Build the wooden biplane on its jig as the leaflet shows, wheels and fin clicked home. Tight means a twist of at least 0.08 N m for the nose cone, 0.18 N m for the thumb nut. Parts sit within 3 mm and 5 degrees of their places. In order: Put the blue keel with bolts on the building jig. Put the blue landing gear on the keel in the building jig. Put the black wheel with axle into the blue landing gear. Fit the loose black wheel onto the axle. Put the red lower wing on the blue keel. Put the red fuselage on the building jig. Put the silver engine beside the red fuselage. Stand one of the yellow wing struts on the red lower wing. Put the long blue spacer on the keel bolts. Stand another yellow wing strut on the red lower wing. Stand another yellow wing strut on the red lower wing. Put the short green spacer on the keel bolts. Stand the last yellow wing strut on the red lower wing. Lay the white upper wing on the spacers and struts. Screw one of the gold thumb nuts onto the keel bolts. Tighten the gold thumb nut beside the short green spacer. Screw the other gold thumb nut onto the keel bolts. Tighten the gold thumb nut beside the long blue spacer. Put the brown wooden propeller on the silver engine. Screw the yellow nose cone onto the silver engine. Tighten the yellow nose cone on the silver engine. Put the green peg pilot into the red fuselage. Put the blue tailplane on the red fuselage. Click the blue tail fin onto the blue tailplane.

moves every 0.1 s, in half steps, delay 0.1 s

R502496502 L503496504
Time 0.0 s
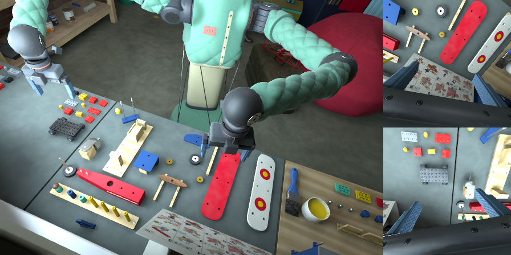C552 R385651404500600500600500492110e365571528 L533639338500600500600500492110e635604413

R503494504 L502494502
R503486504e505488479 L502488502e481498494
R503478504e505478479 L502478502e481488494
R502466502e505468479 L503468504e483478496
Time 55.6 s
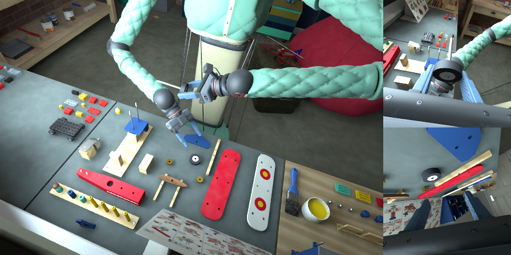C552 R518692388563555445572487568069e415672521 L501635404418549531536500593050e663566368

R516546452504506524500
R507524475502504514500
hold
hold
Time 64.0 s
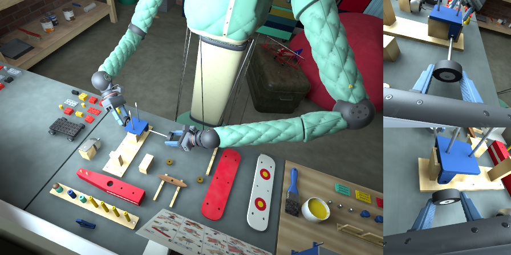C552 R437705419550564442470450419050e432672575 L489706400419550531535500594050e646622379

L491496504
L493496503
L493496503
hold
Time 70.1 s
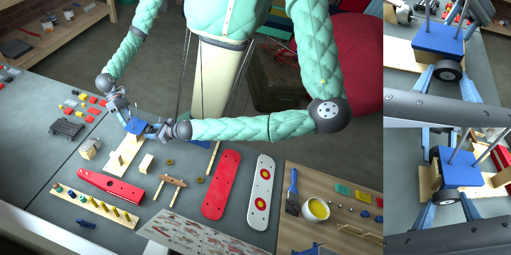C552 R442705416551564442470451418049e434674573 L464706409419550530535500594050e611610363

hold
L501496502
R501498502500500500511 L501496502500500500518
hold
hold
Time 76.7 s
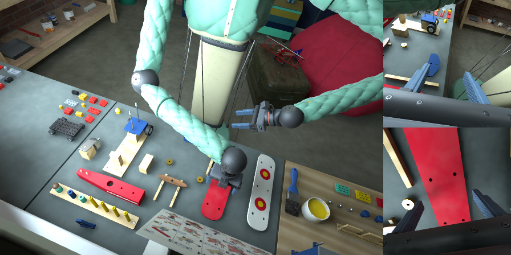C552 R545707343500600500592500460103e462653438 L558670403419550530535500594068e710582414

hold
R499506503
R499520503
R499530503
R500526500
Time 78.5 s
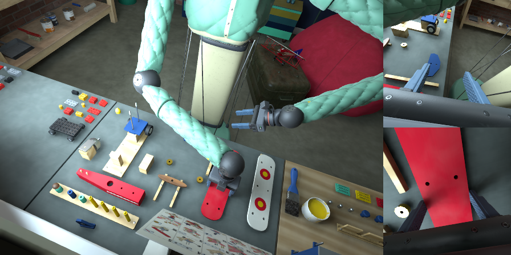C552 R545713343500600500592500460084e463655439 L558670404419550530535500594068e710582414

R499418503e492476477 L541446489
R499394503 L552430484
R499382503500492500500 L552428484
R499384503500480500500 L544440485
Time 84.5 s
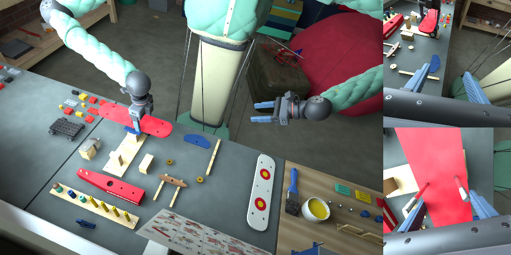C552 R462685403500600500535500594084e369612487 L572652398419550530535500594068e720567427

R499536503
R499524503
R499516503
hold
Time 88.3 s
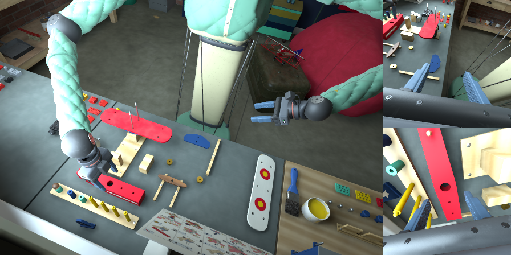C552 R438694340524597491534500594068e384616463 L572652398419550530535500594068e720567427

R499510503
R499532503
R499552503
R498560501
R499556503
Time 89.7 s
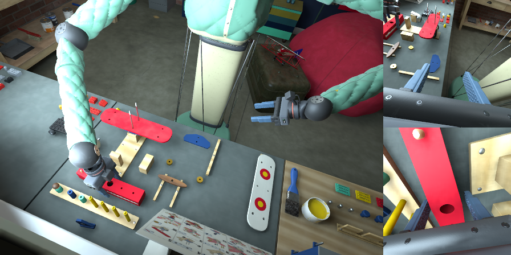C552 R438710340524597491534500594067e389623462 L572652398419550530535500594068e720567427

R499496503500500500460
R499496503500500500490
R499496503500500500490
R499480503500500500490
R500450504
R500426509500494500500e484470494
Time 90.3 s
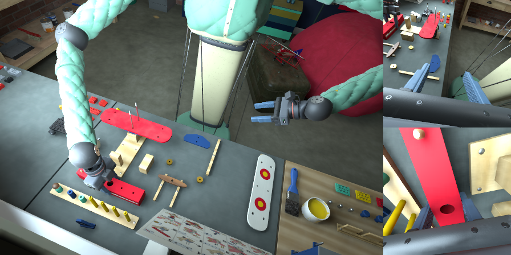C552 R438709340524597491534500594050e388623463 L572652398419550530535500594068e720567427

R502424519499482503500e481464495
R502430525500472504500
R503434531500464504500
R504434533500462504500
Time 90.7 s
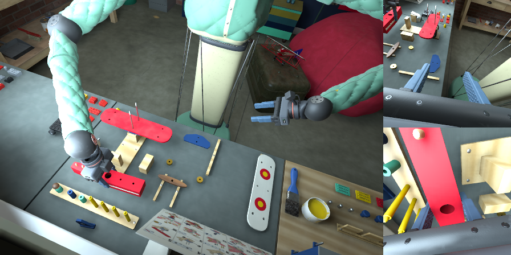C552 R439696343523597493524501597050e383616464 L572652398419550530535500594068e720567427

R503436536500462504500
R504434535500460504500
R504432533502460504500
R504434535501462502500
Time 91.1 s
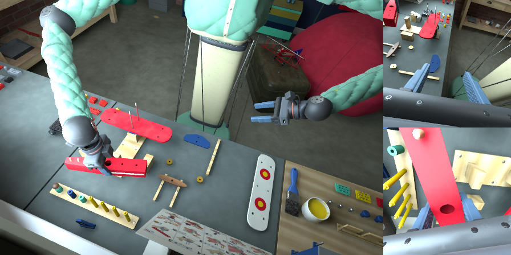C552 R440683350520598499497502600050e378610466 L572652398419550530535500594068e720567427

R504434533501462502500e489466494
R504436535501462502500e489466494
R504432533503462501500e490466491
R504436535503460501500
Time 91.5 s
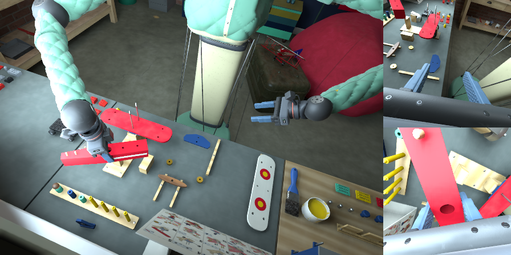C552 R441670356518598505470501595050e374602467 L572652398419550530535500594068e720567427

R504438533502462499500
R503444536502462499500
R503452536504462498500
R505460546504460498500
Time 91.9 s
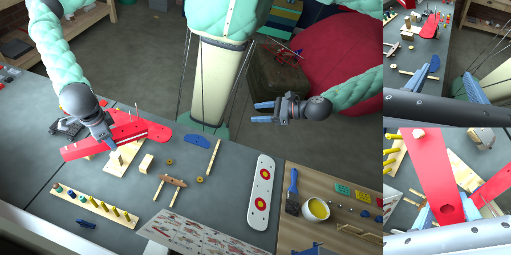C552 R442659363515598510445500583050e371596468 L572652398419550530535500594068e720567427

R509470560504462498500
R510478568504464498500
R510488568503462497500e488490518
R510500568505462496500
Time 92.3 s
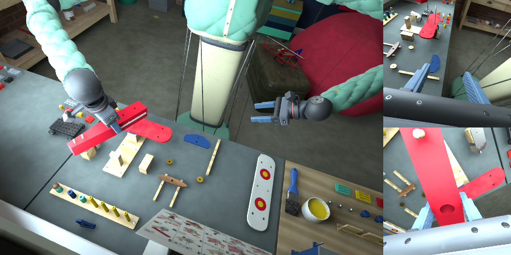C552 R443653374512598517424498565050e368593472 L572652398419550530535500594068e720567427

R507510567505462496500
R508518560505466496500
R506520550503472497500
R504514533503482497500
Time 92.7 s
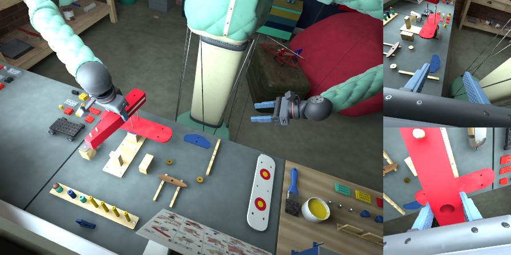C552 R446655387510597522410499543050e366593477 L572652399419550530535500594068e720567427

R501506517
R501498506500498500500
hold
hold
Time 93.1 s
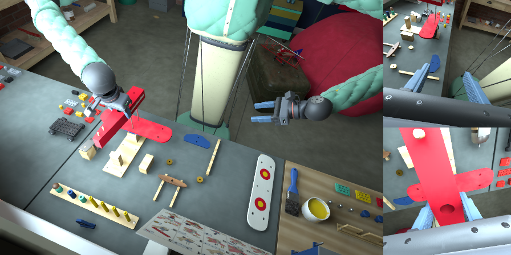C552 R446657391509597524406500535050e365594479 L572652398419550530535500594068e720567427

R499502503
R499508503500498500500
R499510503
R498506501
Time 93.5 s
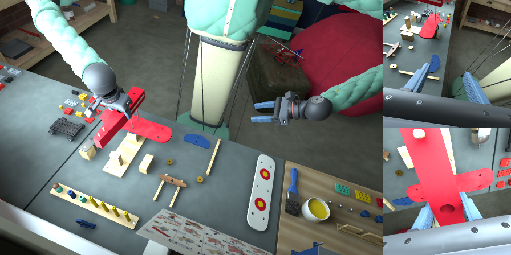C552 R446658391509597524406500535050e366594479 L572652398419550530535500594068e720567427

R499506503
R499506503
hold
hold
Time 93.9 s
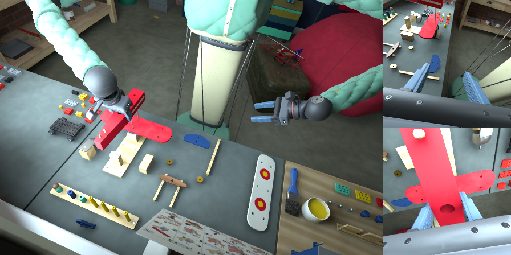C552 R446660391509597524406500534050e366595479 L572652398419550530535500594068e720567427

R499496503
hold
R499500503
R499518503
R499538503
R499550503
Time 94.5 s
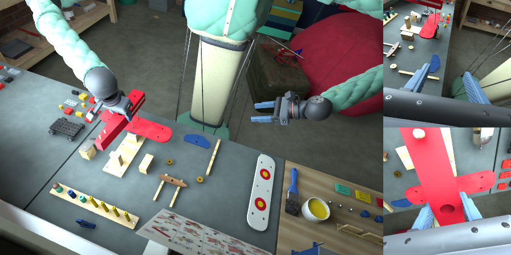C552 R446662391509597524406500534050e366596479 L572652398419550530535500594068e720567427

R499552503e510520493
R499554503e511520491
R499552503
R500552504
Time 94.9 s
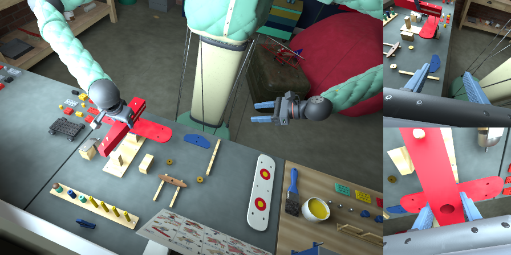C552 R446673391508597524406500534050e368600479 L572652398419550530535500594068e720567427

R499548503
R499540503
R499532503
R498522501
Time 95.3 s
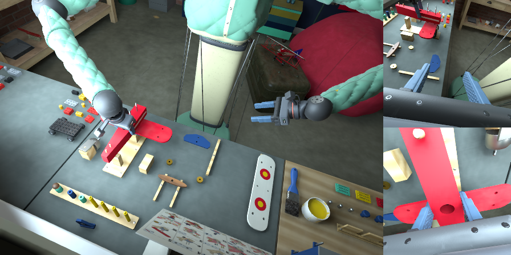C552 R446684391509597524406500534050e370604478 L572652398419550530535500594068e720567427

R499514503
hold
R499498503
hold
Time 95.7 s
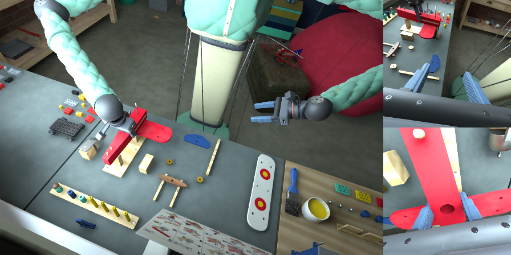C552 R446688391509597524406500534050e370606478 L572652398419550530535500594068e720567427

hold
R499498503500500500525
hold
hold
hold
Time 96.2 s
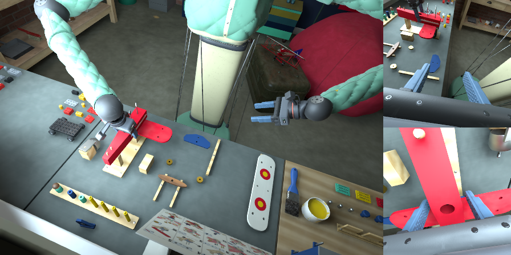C552 R446688391508597524406500534075e370606478 L572652398419550530535500594068e720567427

R499480503
R499448503
R485428500494500501500
R462428497486500504500
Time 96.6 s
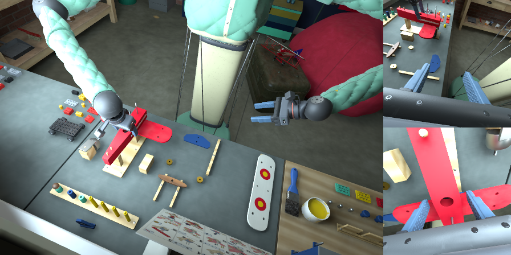C552 R446682391508597524406500534075e370605479 L572652398419550530535500594068e720567427

R433452496479502507500e471464539
R407480492470502511500e468466556
R395504489464500513500
R401520489462500512500
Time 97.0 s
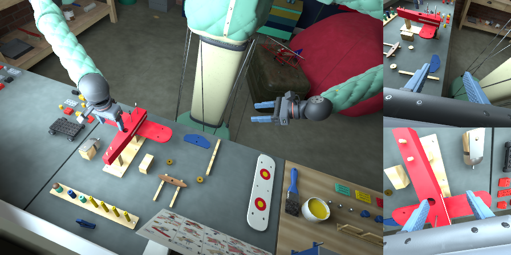C552 R431674389503600507406500535075e363597488 L572652399419550530535500594068e720567427

R407536488462500512500
R415556489460500513500
R426568491464500513500
R445566493470500511500
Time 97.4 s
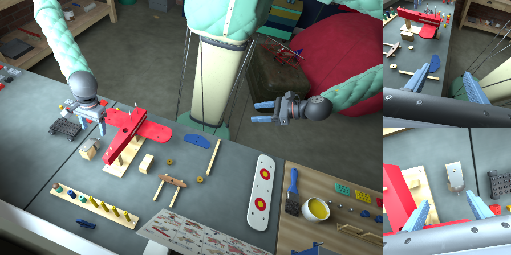C552 R415681387495599484406501535075e359596503 L572652398419550530535500594068e720567427

R465548495477500508500
R487522499
hold
hold
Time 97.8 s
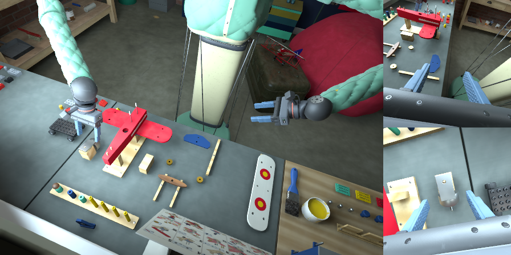C552 R407691386489595469406501535075e358599509 L572652398419550530535500594068e720567427

hold
hold
hold
R500498500
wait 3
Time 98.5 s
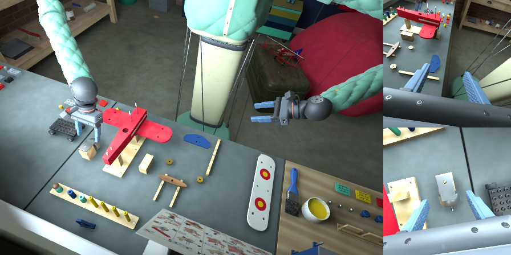C552 R407691385489594469406501535075e358599509 L572652398419550530535500594068e720567427

R499522503
R498548501499502498500
R501566502
R501566502
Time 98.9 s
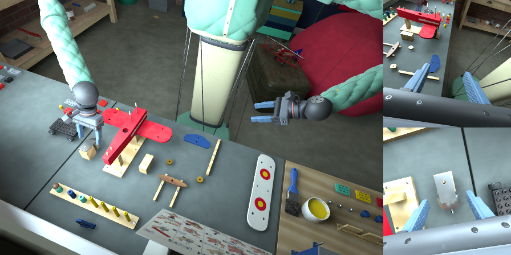C552 R407696385489594469406501535075e359601509 L572652399419550530535500594068e720567427

R499554503
R499538503
R502518504
hold
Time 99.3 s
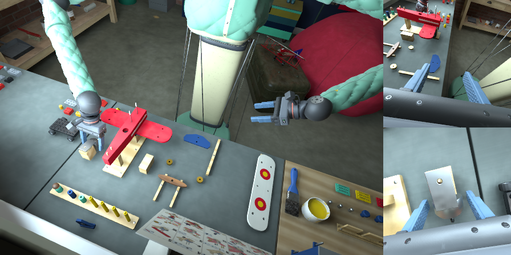C552 R407708385490595469407502535075e361606507 L572652398419550530535500594068e720567427

hold
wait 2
R498498501500500500460 L499498503500500500462
R498498501500500500460
R499498503500500500460
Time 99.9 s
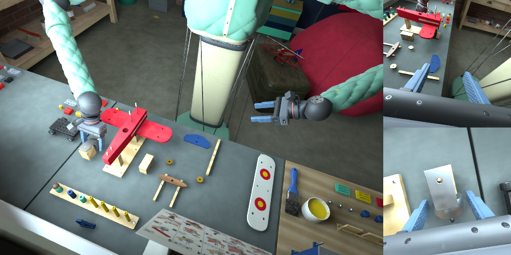C552 R407708385490594469407501535069e362606507 L572652398419550530535500594068e720567427

R499498503500500500490
R499498503500500500490
R499498503500500500490
R499482503 L485500491498500496500
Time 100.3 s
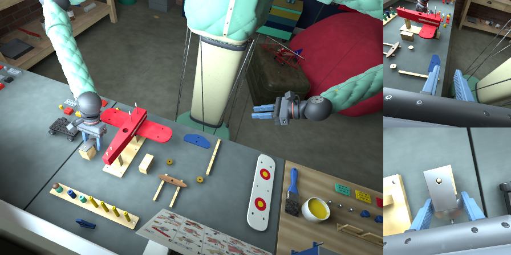C552 R407708385490595469407501535056e362606507 L572652398419550530535500594030e720567427

R500452504 L459508472496500491500
R507426517e485464506 L434516453494500485500
R522416536504500498500e483460516 L417520440493500479500
R532416554505500498500 L413522435492500477500e421550395
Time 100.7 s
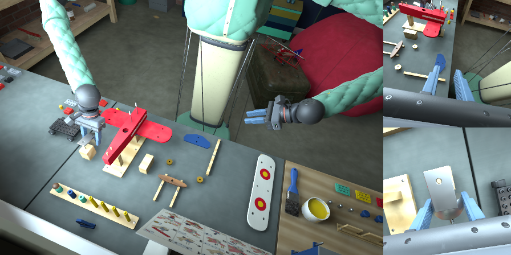C552 R408700386489594469407501536056e360602509 L565654393422555530536500593030e715573420

R539416564507500497500 L409522433490498478500e413540392
R541416569507498497500 L407522431490498476500e405538391
R541418569507498497500 L410522434490500476500
R540420568508500499500 L412522434490500478500
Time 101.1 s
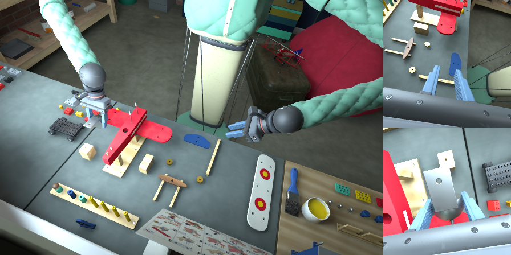C552 R416682399491596473406501535056e356594516 L544660377433570525535500594030e699581399

R541420569508500499500 L411522432490500478500
R549428568508500499500 L411520432492498477500e382518410
R562442571509500496500 L411522432491498475500e375512413
R578466569509500496500 L411522432490500476500e373508420
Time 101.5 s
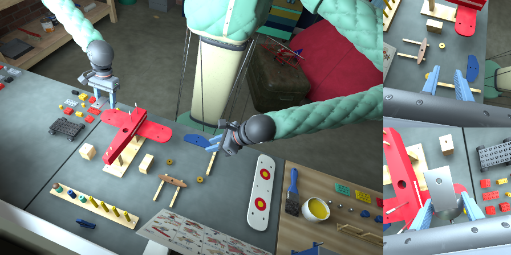C552 R425667413492597478406500535056e354588523 L526665363445581521535499594030e678587381

R589488559507500497500 L414522433490500478500
R599506542508500499500 L414520433490500478500
R605516522508500499500 L416520432490500478500
R601520506508500499500 L413520431490500478500
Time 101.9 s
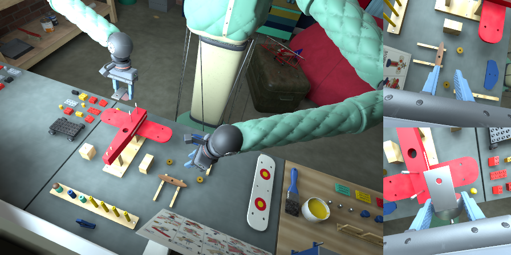C552 R443665423494598484406500535056e355591519 L507670349459590516535500594030e653588367

R582518499506500498500e527544423 L415522430490498478500e357498453
R555510500 L414520433490498478500
R528502503 L415516435490500478500
L415518435490500476500
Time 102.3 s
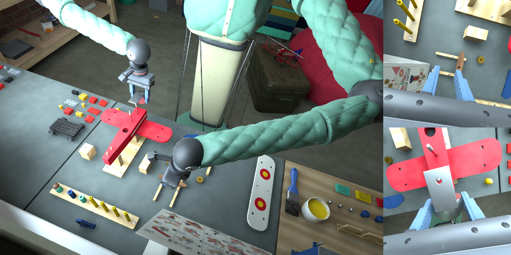C552 R458669423495599487406500535056e359600505 L489675334473596510535499594030e626587358

L416518432490500476500
L413520431490500478500
L415518430490500478500
L422516436491500480500
